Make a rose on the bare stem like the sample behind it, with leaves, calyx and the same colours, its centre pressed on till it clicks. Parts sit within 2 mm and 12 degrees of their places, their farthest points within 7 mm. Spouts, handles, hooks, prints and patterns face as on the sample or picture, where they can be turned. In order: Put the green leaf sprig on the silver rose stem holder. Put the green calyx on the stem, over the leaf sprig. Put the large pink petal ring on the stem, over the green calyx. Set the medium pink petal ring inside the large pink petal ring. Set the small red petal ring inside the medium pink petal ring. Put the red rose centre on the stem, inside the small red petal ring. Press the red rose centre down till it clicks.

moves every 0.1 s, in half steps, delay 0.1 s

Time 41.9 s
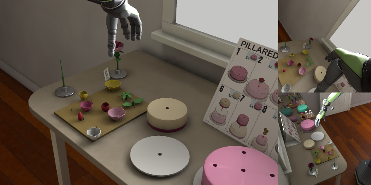C531 R485602483500600500540500592096t515488623i521606624m504606625r487607622e426510435

hold
B505500495
B518500482
B534499465
R504504505 B547498452
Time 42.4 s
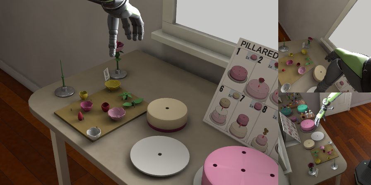C531 R488601479500600500544499590096t515488623i521606624m504606625r487607622e428510435

B553497447
R505504503 B551498450
B541498459
B526499474
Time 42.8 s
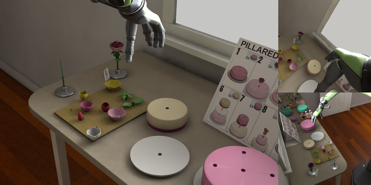C531 R501602471500600500556500583096t515488623i521606624m504606625r487607622e433510434

R494494494
R492494498
hold
hold
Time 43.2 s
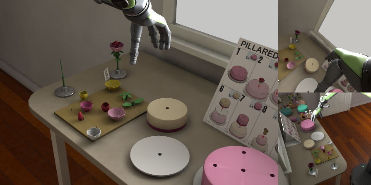C531 R501601469500600500558500582096t515488623i521606624m504606625r487607622e434510434

hold
hold
hold
hold
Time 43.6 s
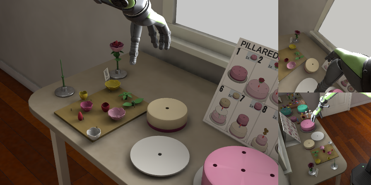C531 R502602469500600500558500582096t515488623i521606624m504606625r487607622e434510434

hold
Ri499500500m500496500
Ri497500500m500476497r500484501
Ri496500500m501449480r500456492
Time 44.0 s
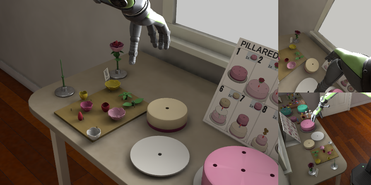C531 R502602469500600500558500582096t515488623i520606624m504599625r487604622e434510434

Ri495500500m502444456r502437465
Rm502464456r503451448
Rm501487472r502477456
Rm501497491
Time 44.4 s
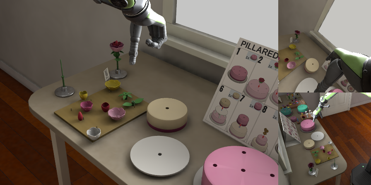C531 R502602469500600500558500582072t515488623i515605624m506544580r490540575e434510434

Rm500499495r500500492
Rr500501496
hold
hold
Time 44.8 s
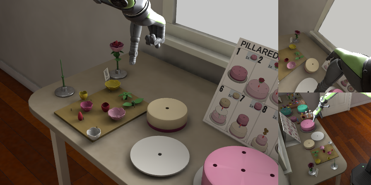C531 R502602469500600500558500582072t515488623i515605624m506544575r490540566e434510434

R497504510506504496500t500502501i500494502
R494508519512506489500t500511501i500484500
R491510529519512485500t500512501i500484498
R490508530523514486500t500513501i500488495
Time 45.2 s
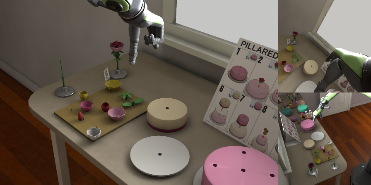C531 R501603473506600507561490578057t515495624i515590625m506544575r490540566e432513429

R493506523518510491500i500489484
R497502510t500504499i501489485
Rt500501497i501490488
Rt500504493i501490496
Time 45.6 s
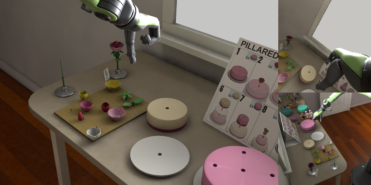C531 R500604476511598515564482575041t515504624i516577608m506544575r490540566e429517425

Rt500510487i501489500
Rt500511483i501490500
Rt501510487i501495500
Rt501509494i500497500
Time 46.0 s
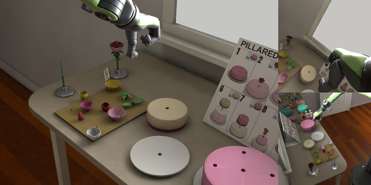C531 R500604476511598515564482575023t516516608i517566608m506543574r490540566e429517425

Rt501510498
Rt501511500
Rt500499499i501497499m500500499
Rt500501499i501494498m500500497r500500497
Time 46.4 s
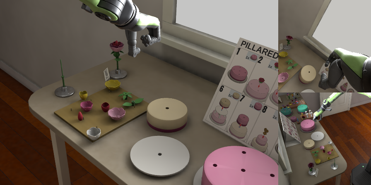C531 R500604476511598515564482575012t517526607i518564608m506543574r490540566e429517425

Rt500501500i500500499m500501500r501500500
Ri499502500m500500501
Rt501504500r500500502
R500504500t500501499i500498500r499500500
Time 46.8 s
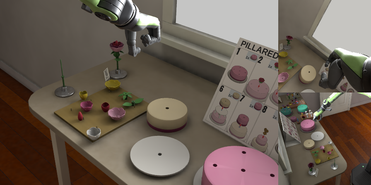C531 R500604476511598515564482575011t517528607i518564607m506543574r491540566e429517425

R500514500t500499500i500500501e500514500
R500528500t500501500e500528500
R499542502i500501500e500540500
R499552502e499548497
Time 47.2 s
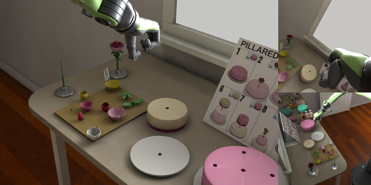C531 R500608476511598515564482575010t517528606i518564608m506543574r490540566e429520425

R502560501e496554494
R502554501e497552497
R503552503e499548497
R503550503e500548500
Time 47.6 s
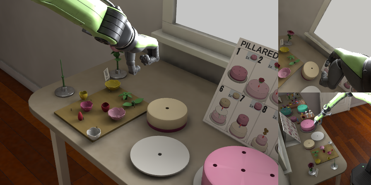C531 R500620475512598514565482574009t517530606i518564608m506543574r490540566e429533424

R503550503e500546500
R504550501e500546500
R504550501e500546500
R504550501e500548500
